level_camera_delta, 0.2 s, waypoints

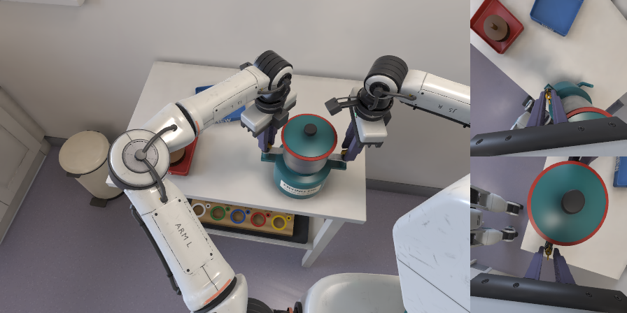R 251 718 414, 0 100 -1, 0 1 100, 25. L 47 721 445, 0 100 1, 74 0 67, 15. Base. Camera 890, -4 87 49, 100 5 0

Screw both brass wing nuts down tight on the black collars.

R500503499500499500475 L501500498500500500485 B500500500
